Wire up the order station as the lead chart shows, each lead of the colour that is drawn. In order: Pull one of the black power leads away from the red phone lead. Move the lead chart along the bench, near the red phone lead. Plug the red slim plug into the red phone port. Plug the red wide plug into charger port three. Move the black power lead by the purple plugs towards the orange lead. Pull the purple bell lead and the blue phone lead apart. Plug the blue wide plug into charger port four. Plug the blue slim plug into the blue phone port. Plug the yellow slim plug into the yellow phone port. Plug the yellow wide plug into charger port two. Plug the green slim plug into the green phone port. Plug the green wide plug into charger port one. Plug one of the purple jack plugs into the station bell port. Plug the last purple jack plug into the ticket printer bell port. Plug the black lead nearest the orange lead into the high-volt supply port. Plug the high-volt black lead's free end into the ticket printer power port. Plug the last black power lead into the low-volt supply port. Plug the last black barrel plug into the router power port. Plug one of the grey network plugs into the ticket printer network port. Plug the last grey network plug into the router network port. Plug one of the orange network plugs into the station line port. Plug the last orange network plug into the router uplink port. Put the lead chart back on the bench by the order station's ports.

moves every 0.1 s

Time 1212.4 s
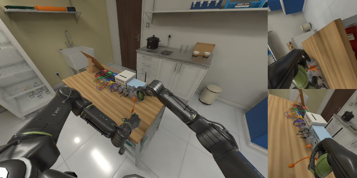C538 R506610361482598504482493598000t518538605i520548608m507546563r490544555l478542551e574588287 L492632337467547582406476476030t516485607i516421608m507456574r490460566l479461560e422570321 E516539

Lt502513515i498484516
Lt498522514i499479513
Lt499522508i501485506
Lt499513502i501492501
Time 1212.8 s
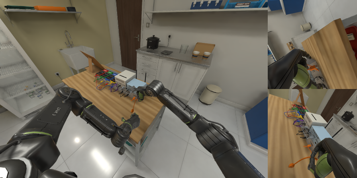C538 R506610361482598504482493598000t518538605i520548608m507546563r490544555l478542551e574588287 L492632337467547582406476476063t515506624i514398624m507456574r490460566l479461560e422570321 E516539

Li501496499
Lt499502499
hold
hold
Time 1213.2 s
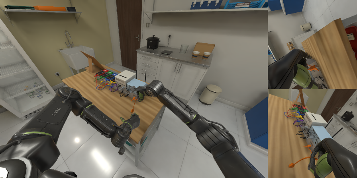C538 R506610361482598504482493598000t518538605i520548608m507546563r490544555l478542551e574588287 L492632337467547582406476476069t515511623i515398625m507456574r490460566l479461560e422570321 E516539

Lt500501500
Lt500494501i500502500
Lt500482501i500511500
Lt500484501
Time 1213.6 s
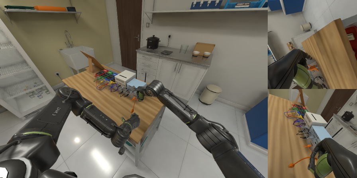C538 R506610361482598504482493598000t518538605i520548608m507546563r490544555l478542551e574588287 L492632337467547582406476476053t515500624i515407627m507456574r490460566l479461560e422570321 E516539

Lt500487500i500507499
Lt500486500i500509499
Lt500486500i500512500
Lt500488500i500512500
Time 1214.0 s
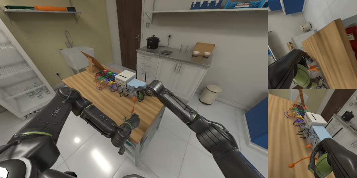C538 R506610361482598504482493598000t518538605i520548608m507546563r490544555l478542551e574588287 L492632337467547582406476476031t515484624i515419625m507456574r490460566l479461560e422570321 E516539

Lt500490500i500512500
Lt500501500i500502500
Lt500496499i500506499m500500498r500499499l500500499
Lt500498500i500504500m499500500r500499500l500500501
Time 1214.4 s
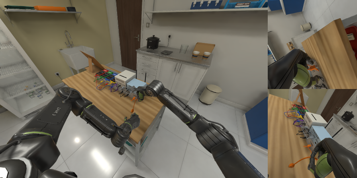C538 R506610361482598504482493598000t518538605i520548608m507546563r490544555l478542551e574588287 L492632337467547582406476476021t515479624i515428625m507456573r490460565l479461559e422570321 E516539

Ll500500501
Li500501500m500500501r500500501l500500501
Lt500494499i500506499m500500499r500500499l500500498
Lt500499500i500502500m500500501r500501500l500500499
Lt500495499i500506499m500500499r500500499l500500499
Lt500502501i500498501m500500501r500500501l500500501
hold
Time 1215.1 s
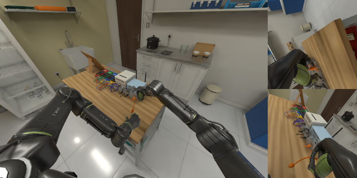C538 R506610361482598504482493598000t518538605i520548608m507546563r490544555l478542551e574588287 L492632337467547582406476476014t515474624i516433625m506457574r490460566l478461559e422570321 E516539

hold
L506499506500497500500i499500500
L511499513500495501500
L515500518501494501500
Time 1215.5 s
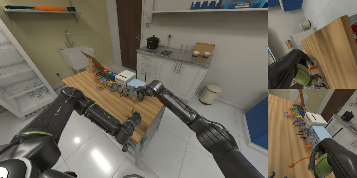C538 R506610361482598504482493598000t518538605i520548608m507546563r490544555l478542551e574588287 L495632342463547580407476471017t515476625i515431626m506457574r490460566l478461560e425571322 E516539

L516500520501493501500t500499500
L512500518500494501500
L507499514500497501500e510496503
L502499511501499500500
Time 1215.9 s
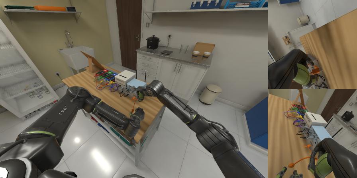C538 R506610361482598504482493598000t518538605i520548608m507546563r490544555l478542551e574588287 L498633349456546577410474465016t515475625i515431626m506457574r490460566l478461560e431571323 E516539

L498499509501499500500
L497499508
L497499507
hold
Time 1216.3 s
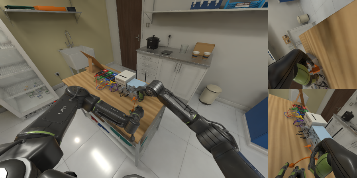C538 R506610361482598504482493598000t518538605i520548608m507546563r490544555l478542551e574588287 L497633353456546577410475464016t515475625i515431626m506457574r490460566l478461560e430570323 E516539

L500499500
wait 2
L500499499
Lt500494500i500506500
hold
Lt500494500i501507500
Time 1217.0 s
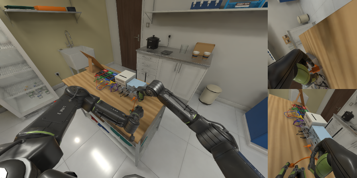C538 R506610361482598504482493598000t518538605i520548608m507546563r490544555l478542551e574588287 L497633353456546577410475464010t515471625i515435626m506457574r490460566l478461560e430570323 E516539

Lt500494500i501507500
Lt500494500i501507500
Lt500494500i501507500
Lt500495498i500505498
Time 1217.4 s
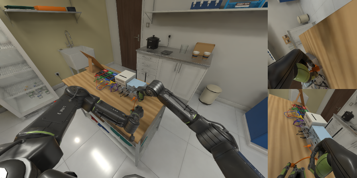C538 R506610361482598504482493598000t518538605i520548608m507546563r490544555l478542551e574588287 L497633353456546577410475464003t515467626i516440627m506457574r490460566l478461560e430570323 E516539

Lt501491496i501510496m500500498r500500498l501500498
Lt501486494i502514494m500500497r500500497
Lm500500497l501500497
Lm500500497r500500497
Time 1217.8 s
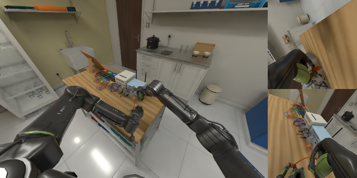C538 R506610361482598504482493598000t518538605i520548608m507546563r490544555l478542551e574588287 L497633353456546577410475464002t515466624i516442626m506457572r490460564l479461558e430570323 E516539

Lt502487496m500500497r500500497l501500497
Lm500500497r500500497
hold
Lm500500497r500500497l500500498
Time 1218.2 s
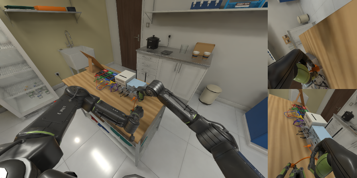C538 R506610361482598504482493598000t518538605i520548608m507546563r490544555l478542551e574588287 L497633353456546577410475464002t515466624i516442625m506456569r491460561l480461555e430570323 E516539

Lt502483494i503516494m500500497
Lt503473489i505525488m500500497r499499498l500499498
Lt504467485i506531484m500500497
Lm500499498r500499499l500499499
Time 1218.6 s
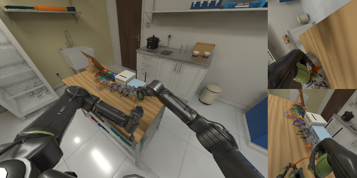C538 R506610361482598504482493598000t518538605i520548608m507546563r490544555l478542551e574588287 L497633353456546577410475464001t515466624i516442625m506456565r490459558l479460553e430570323 E516539

Lm500499498r500499498l500499499
Li506531483
hold
Ri502491493r499500500 Lr500498499l500499499
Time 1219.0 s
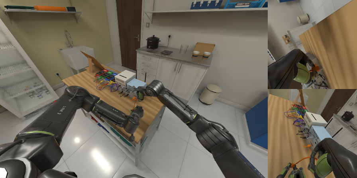C538 R506610361482598504482493598000t518538605i520548608m507546563r490544555l478542551e574588287 L497633353456546577410475464002t515465624i516442625m506455563r490459556l478459552e430570323 E516539

Rt500503498i501498496m500499502r500498502l501500501
Rt499494501i498511499m500497505r500496504l501499503
Rt499490500i497520500m499500508r500499506l501497506
Rt499486502i497519500m500498508r500499508l501498507
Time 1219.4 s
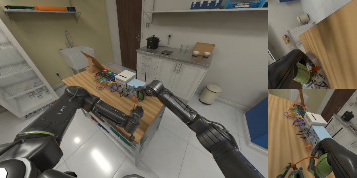C538 R506610361482598504482493598002t517534605i518559607m506543568r490541559l479540554e574588287 L497633353456546577410475464002t515465624i516442625m506455563r490457556l478458551e430570323 E516539

Rm500500506
Ri500504500r500499503
Rt500499500r500500502l500500501
R501498498r500500501
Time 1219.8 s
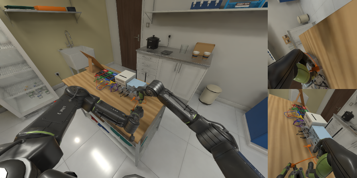C538 R506610361482598504482493598018t517524607i517570607m506543574r490540565l479539559e574588287 L497633353456546577410475464002t514465624i516442625m506455563r490457556l478458551e430570323 E516539

R502492498
R503484498 Lt506467485
R504480498
R504480498
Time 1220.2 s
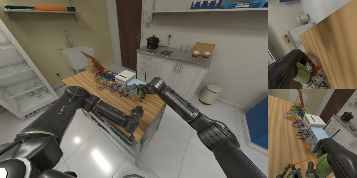C538 R507605360482598504482493598017t517524606i517570607m506543574r490540566l479539559e575586288 L497633353456546577410475464001t515465624i516442625m506455563r490457556l478458551e430570323 E516539

R503482498
R503485498
R502491498e503493502
hold
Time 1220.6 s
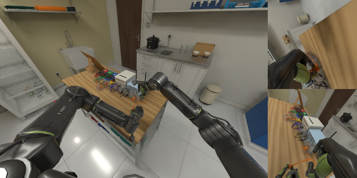C538 R508599360482598504482493598017t517524606i517570607m506543574r490540566l479539559e576583289 L497633353456546577410475464001t515465624i516442625m506455563r490457556l478458551e430570323 E516539

hold
hold
R505499499502495501500
R511499499505491502500 L500498499499500500500
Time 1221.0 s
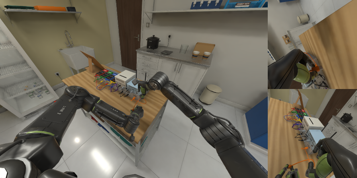C538 R509599360482598504479492597017t517524606i517570607m506543574r490540566l479539559e577583288 L497633353456546577410475464001t515465624i516442625m506455563r490457556l478458551e430570323 E516539

R517499498508487503500 L501495499495500497500
R521500498511484504500 L501491498491500493500
R525505500512482506500 L499488498486499489500
R526512501513481507500 L497486498481498486500
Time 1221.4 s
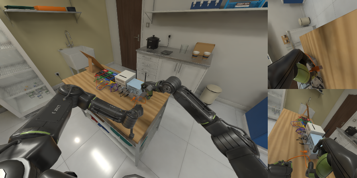C538 R516600361474596513458477588017t517524606i517570607m506543574r490540566l479539559e588587281 L497631353461560570408479466001t515465624i516442625m506455563r490457556l478458551e423567322 E516539

R526520503514482508500 L497485497478498484500e470482492
R525526505514484509500 L497484498478498482500e469481490
R523530506512487509500 L497484498478497482500
R518531507510490507500 L496484499479495482500
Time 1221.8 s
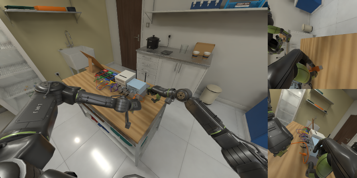C538 R526611363458588522443456569017t517524606i517570607m506543574r490540566l479539559e594596272 L496625351478587545406492468001t515465624i516442625m506455563r490457556l478458551e410559318 E516539

R512531507508492505500 L494485499481491481500
R506530506506494504500 L492486499484486482500
R503526505504495503500 L491489500488480485500
R502521504503497502500 L491492500493476489500
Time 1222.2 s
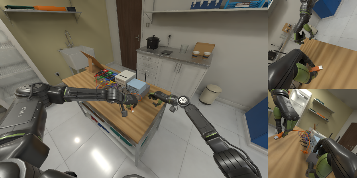C538 R530624367450583525440446559017t517524606i517570607m506543574r490540566l479539559e588603270 L494620350496598520414507450001t515465624i516442625m506455563r490457556l478458551e401559312 E516539

R502514502502498501500 L490494499497474492500
R501508501 L491495499499473494500
L491496500500472495500e505506502
R501499499500500500500 L491496501501471496500
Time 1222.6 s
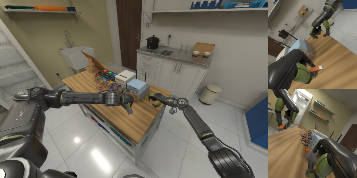C538 R530628368448582525440444557017t517524606i517570607m506543574r490540566l479539559e585604271 L490618350500599516442513419001t515465624i516442625m506455563r490457556l478458551e400562310 E516539

L491497502501471496500
L492498502501472496500
L492498502500472496500
L491498502500472496500
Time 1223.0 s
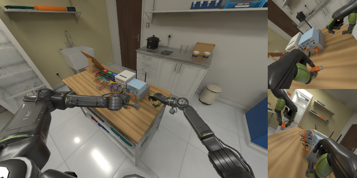C538 R530628368448582525440444557017t517524606i517570607m506543574r490540566l479539559e585604271 L485617352500599516482516403001t515465624i516442625m506455563r490457556l478458551e404566313 E516539

R500499498 L491499503501472496500e518505509
L492500503501472496500
L493500503500472496500
L493501502500472496500t506468485i506531484
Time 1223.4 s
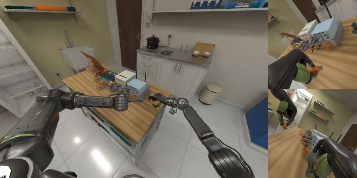C538 R530628368448582525440444557017t517524606i517570607m506543574r490540566l479539559e584604271 L482618354500599516525516404001t515465624i516442625m506455563r490457556l478458551e411570316 E516539

L492500503500472496500
L493500503500474496500
L496500501501484498500
L499500500501494500500
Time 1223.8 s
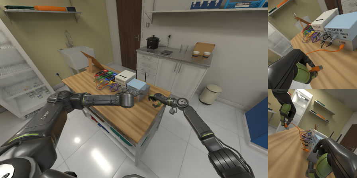C538 R530628368448582525440444557017t517524606i517570607m506543574r490540566l479539559e584604271 L479619355500599517557514419002t515465624i516442625m506455563r490457556l478458551e417574318 E516539

L500499499
hold
L500499499500499499500
L498501502502490496500e504502501
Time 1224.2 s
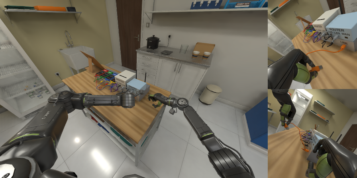C538 R530628368448582525440444557017t517524606i517570607m506543574r490540566l479539559e584604271 L479619355500599517559514420002t515465624i516442625m506455563r490457556l478458551e417574318 E516539

L496503504504480491500e506501502
L497504505508479486500e500501500
L499505508512483483500e495506496
L505509516513488484500e498511496
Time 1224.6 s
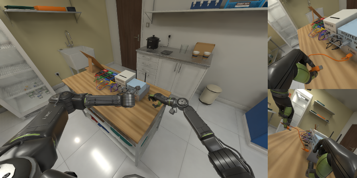C538 R530628368448582525440444557017t517524606i517570607m506543574r490540566l479539559e584604271 L478621358513595529580507441002t515465624i516442625m506455563r490457556l478458551e417575317 E516539

L513510524512492486500e507516497
L518510527507496491500
L518508526
L517505522501500500500
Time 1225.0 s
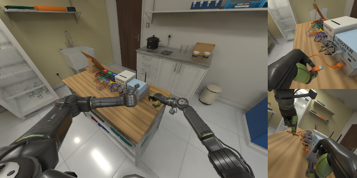C538 R530629368448582525440444557017t517524606i517570607m506543574r490540566l479539559e584604271 L485625371523589541586502448002t515465624i516442625m506455563r490457556l478458551e422581318 E516539

L515503518
L513502517
L512502516
L511502515
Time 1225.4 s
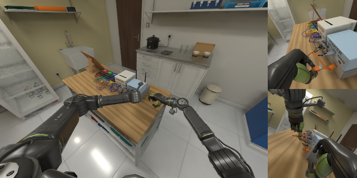C538 R530629368448582525440444557017t517524606i517570607m506543574r490540566l479539559e584604270 L490627379522589541586502448002t515465624i516442625m506455563r490457556l478458551e430581319 E516539

L510501513
L506500507
hold
hold
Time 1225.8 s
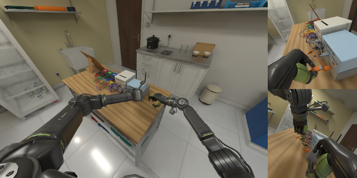C538 R530629368448582525440444557017t517524606i517570607m506543574r490540566l479539559e584604270 L493628383522588541585503448002t515465624i516442625m506455563r490457556l478458551e433582320 E516539

hold
hold
hold
L500498494
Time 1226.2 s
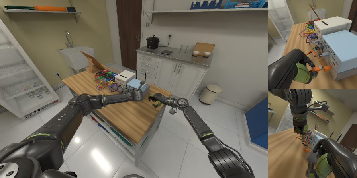C538 R530629368448582525440444557017t517524606i517570607m506543574r490540566l479539559e584604270 L493628382522588541585503448002t515465624i516442625m506455563r490457556l478458551e433582320 E516539

L499496490e497497501
L502495489
L505495491
L508496494
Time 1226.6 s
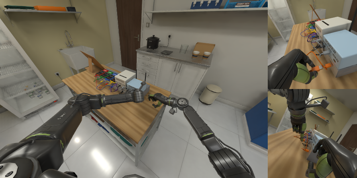C538 R530628368448582525440444557017t517524606i517570607m506543574r490540566l479539559e585604271 L494626379522588541586503448002t515465624i516442625m506455563r490457556l478458551e433581320 E516539

L510496498
L510497502
L508498506
L506499508
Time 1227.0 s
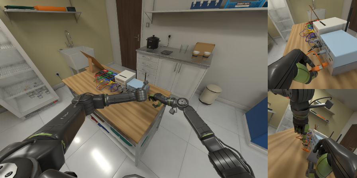C538 R530628368448582525440444557017t517524606i517570607m506543574r490540566l479539559e584604270 L498626380522588541586503448002t515465624i516442625m506455563r490457556l478458551e437581321 E516539

L505499509
L504500509
L502500509
L498500508
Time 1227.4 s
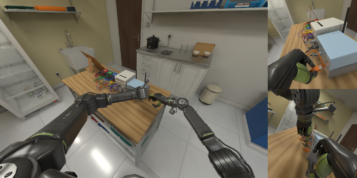C538 R530628368448582525440444557017t517524606i517570607m506543574r490540566l479539559e584604270 L500626385522588541586503448002t515465624i516442625m506455563r490457556l478458551e440581321 E516539

L495500506
L494500505
L494501504
hold
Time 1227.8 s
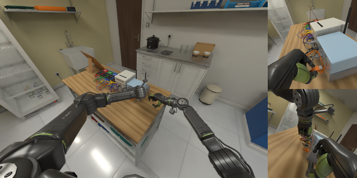C538 R530628368448582525440444557017t517524606i517570607m506543574r490540566l479539559e584604270 L497627387522588541586503448002t515465624i516442625m506455563r490457556l478458551e439580321 E516539

hold
hold
R503499496 L505497493
R506499494500499500500 L511496488e507498501
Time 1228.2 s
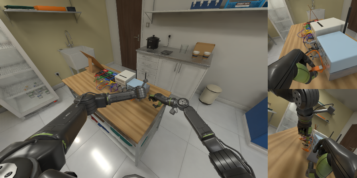C538 R531628367448582525440444557017t517524606i517570607m506543574r490540566l479539559e585604270 L499627385522588541585502448002t515465624i516442625m506455563r490457556l478458551e440581321 E516539

R508498492 L514496486
R507498492 L514496486
R506499493500499500500 L515497487
R505499494 L516498489
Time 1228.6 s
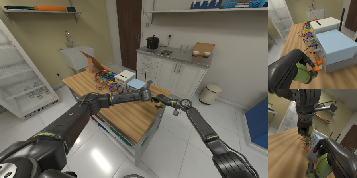C538 R534628364448582524439444556017t517524606i517570607m506543574r490540566l479539559e587605268 L505626380522588541586503448002t515465624i516442625m506455563r490457556l478458551e443581322 E516539

R504499496 L517499492
R502499497 L517499496
R501499497 L515499503
L511500509
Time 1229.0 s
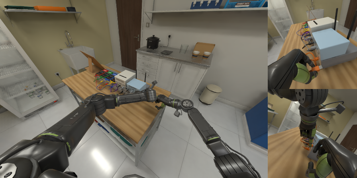C538 R535628363448582524439444556017t517524606i517570607m506543574r490540566l479539559e588605267 L512626381522588541586503448002t516465624i516442625m506455563r490457556l478458551e451581321 E516539

R500498499 L508500510
L507499509e512495500
L506499508e511495500
R499499499 L505499506e510496500
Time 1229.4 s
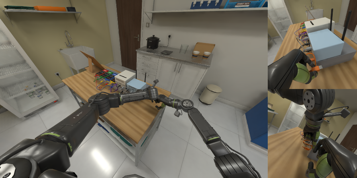C538 R535628363448582524439444556017t517524606i517570607m506543574r490540566l479539559e588605267 L515627385522589541586503448002t516465624i516442625m506455563r490457556l478458551e456580321 E516539

L503499503t504467484i507532483e506499499
hold
hold
hold
hold
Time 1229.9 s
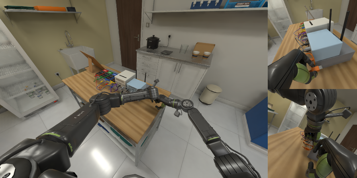C538 R535628363448582524439444556017t517524606i517570607m506543574r490540566l479539559e588605267 L516627385522588541585503448001t515465624i516442625m506455563r490457556l478458551e457580321 E516539

hold
L498499499
hold
R498498499
L499498499
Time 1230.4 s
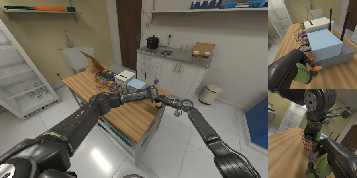C538 R535628363448582524439444556017t517524606i517570607m506543574r490540566l479539559e588605267 L516627385522588541585503448001t515465624i516442625m506455563r490457556l478458551e457580321 E516539

hold
R500499499 L498498498
L494499493
L490499487
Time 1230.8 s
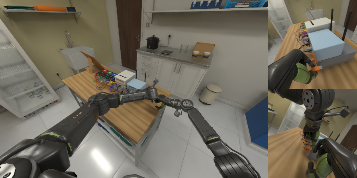C538 R535628363448582524439444556017t517524606i517570607m506543574r490540566l479539559e588605267 L514627384522588541585503448001t515465624i516442625m506455563r490457556l478458551e455580321 E516539

L487499485
L484499486
L482500492
L482499499
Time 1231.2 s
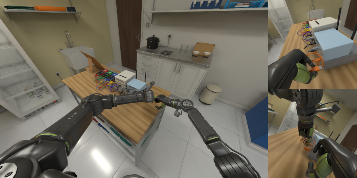C538 R535628364448582524439444556017t517524606i517570607m506543574r490540566l479539559e588605267 L508627380522588541585503448001t515465624i516442625m506455563r490457556l478458551e447582321 E516539

L482499505
L483500509e487496501
L485500509e490496501
L488499508e493497501
